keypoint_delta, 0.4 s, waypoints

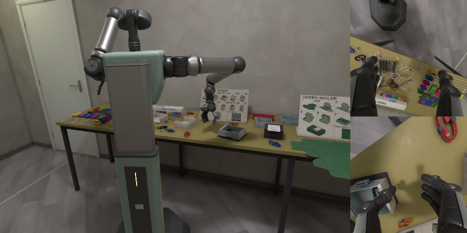R 237 561 1498, 1 100 -1, -69 1 72, 55, tips 0 -37 145, 23 36 146, 0 36 146, -23 35 147. L -513 322 1557, -1 100 0, -100 -1 8, 126, tips 0 76 145, 23 -74 147, 0 -74 147, -23 -74 147. Base. Camera 659, -1 32 95, 100 4 0

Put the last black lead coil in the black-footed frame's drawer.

R362496550491501489506500513t500499500i500501500m500501500r500501500 L500500500 B500500500
